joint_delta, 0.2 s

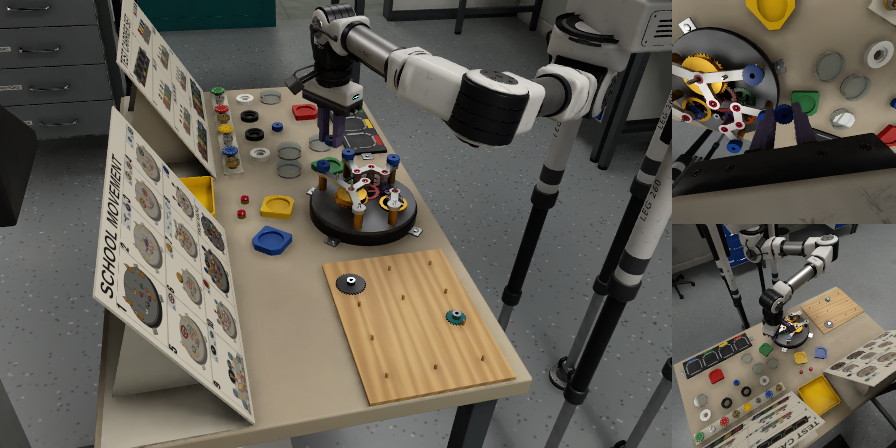R joints -41 102 86 115 77 89 -109, 657 -134 111, -1 -1 -100, 58 -82 0, 24. Torso joints 636. Base. Camera 920 881 702, -21 -77 -61, -97 24 4

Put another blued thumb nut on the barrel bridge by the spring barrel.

R411519495525481494309477 T499 B500500500
